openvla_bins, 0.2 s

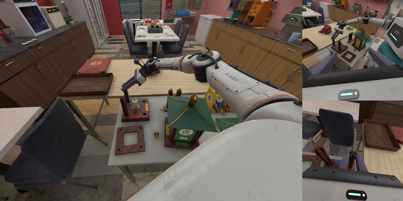R -182 -84 696, -79 47 39, -7 -71 70, 23. L -383 61 183, 73 -6 68, 66 28 -69, 128. Base. Head -32 45. Camera 608, 0 -71 -71

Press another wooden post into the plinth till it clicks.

128 128 128 128 128 128 80 128 128 128 128 128 128 255 128 128 128 128 128
